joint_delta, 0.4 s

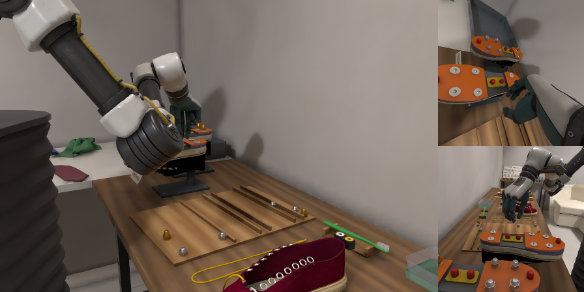R joints -1 37 123 23 -82 25, 431 -363 196, 1 -3 -100, 99 -13 1, 22, tips 15 28 124, 24 65 125, 6 65 125, -10 40 66, -21 39 59. Torso joints 419. Base. Camera -602 -577 418, 97 10 -24, 10 -99 -1

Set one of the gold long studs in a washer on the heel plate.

R252575619356546781501t500499500i500501500m500500500r500500499l500500499 B500500500
